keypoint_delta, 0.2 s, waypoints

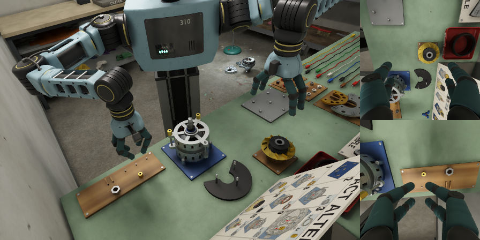R -177 496 464, 1 100 1, -86 1 -52, 20, tips 18 -18 131, 19 18 131, -19 18 131, -19 -18 131. L 232 391 524, 0 100 0, 59 0 -81, 108, tips 19 62 132, 19 -62 131, -19 -62 131, -19 63 131. Base. Camera 611, -6 65 76, 100 9 0

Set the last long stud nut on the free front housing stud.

R491524493493499499504499499t500500500i500499499m500500500r500499500 L501500500497500503504501497t500500500i500500500m500499501r500500500 B500500500
